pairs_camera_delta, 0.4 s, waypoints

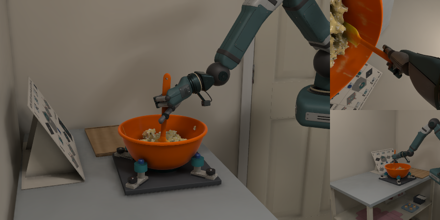R -49 -21 1357, -91 19 37, -30 34 -89, 0, tips 64 97 78, 23 47 56, 5 44 53. Base. Camera 606, 0 -96 -28

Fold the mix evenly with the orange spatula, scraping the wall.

position x=-6 y=-57 z=+40 rotation rx=+2.0 ry=+3.8 rz=+2.0 thumb thumb_x=+0 thumb_y=-1 thumb_z=+2 index index_x=+0 index_y=+3 index_z=-2 middle middle_x=+0 middle_y=+3 middle_z=-1
